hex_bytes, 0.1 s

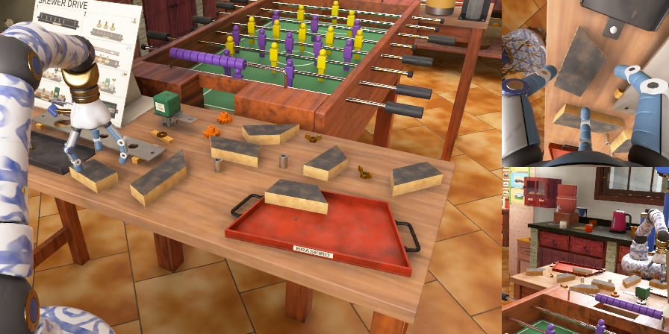R -366 567 946, 1 100 -1, 66 0 75, 96, tips 0 -56 147, 49 28 147, -49 28 147. Base. Camera 627, -1 54 84, 100 1 0

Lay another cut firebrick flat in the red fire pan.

80E7F685180D8057F1530800800800800800800800800800800800800
